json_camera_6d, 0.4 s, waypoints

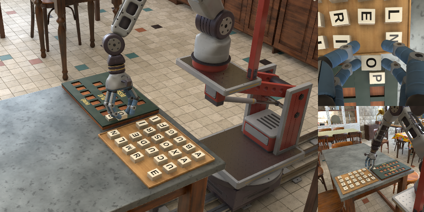R -131 25 1611, 12 96 25, -84 23 -50, 34, tips 18 -25 146, 18 25 146, -18 26 147, -18 -26 147. Base. Camera 936, 4 -85 -52
{"arm": {"position": [-0.131, 0.025, 1.611], "rotation": [0.534, 0.148, -0.832, -0.837, 0.230, -0.497], "gripper": 0.034, "thumb": [0.018, -0.025, 0.146], "index": [0.018, 0.025, 0.146], "middle": [-0.018, 0.026, 0.147], "ring": [-0.018, -0.026, 0.147]}, "base": [0.000, 0.000, 0.000]}

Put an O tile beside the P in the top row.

{"arm": {"position": [-0.181, -0.003, 1.660], "rotation": [0.552, 0.171, -0.816, -0.829, 0.209, -0.518], "gripper": 0.034, "thumb": [0.018, -0.025, 0.146], "index": [0.018, 0.025, 0.146], "middle": [-0.018, 0.023, 0.146], "ring": [-0.018, -0.023, 0.146]}, "base": [0.000, 0.000, 0.000]}
